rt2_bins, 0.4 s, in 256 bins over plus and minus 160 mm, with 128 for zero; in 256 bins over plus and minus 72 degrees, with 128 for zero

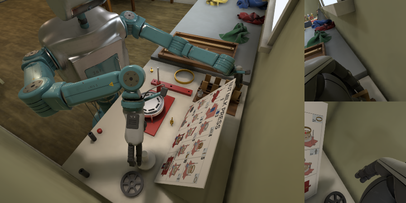R 658 -148 996, 0 0 -100, 64 -77 0, 96, tips 15 -12 123, 21 105 125, 4 106 125. L 706 464 862, 42 14 -90, 32 -95 0, 7, tips 15 -35 124, 21 -57 126, 4 -58 125. Base. Camera 862 -243 1482, -49 39 -78, 68 73 -6

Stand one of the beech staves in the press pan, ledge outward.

0 128 128 128 128 128 128 0 128 128 128 128 128 128 128 128 128 128 128 128 128 128 128 255 128 124 127 128 131 127 128 129 128 128 128 128
